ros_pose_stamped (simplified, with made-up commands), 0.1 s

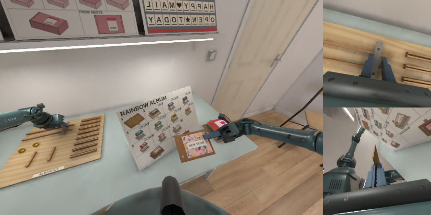R 419 -171 151, -28 96 -8, 38 3 -93, 2. L 525 658 46, 45 17 -88, 39 -92 2, 21. Base. Head 4 39. Camera 115 6 557, 78 5 -63, 7 -100 0
right_pose: {position: {x: 0.4186, y: -0.1712, z: 0.1506}, orientation: {x: -0.695, y: -0.240, z: -0.031, w: 0.677}}
right_gripper: {position: 0.0019}
left_pose: {position: {x: 0.5248, y: 0.6575, z: 0.0460}, orientation: {x: -0.948, y: -0.197, z: -0.246, w: 0.040}}
left_gripper: {position: 0.0212}
base: {forward: 0.0000, left: 0.0000, turn_left: 0.000}
head: {pan: 0.068, tilt: 0.681}

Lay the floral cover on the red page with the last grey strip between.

right_pose: {position: {x: 0.4186, y: -0.1712, z: 0.1507}, orientation: {x: -0.694, y: -0.241, z: -0.031, w: 0.678}}
right_gripper: {position: 0.0004}
left_pose: {position: {x: 0.5238, y: 0.6575, z: 0.0360}, orientation: {x: -0.948, y: -0.196, z: -0.246, w: 0.040}}
head: {pan: 0.068, tilt: 0.678}
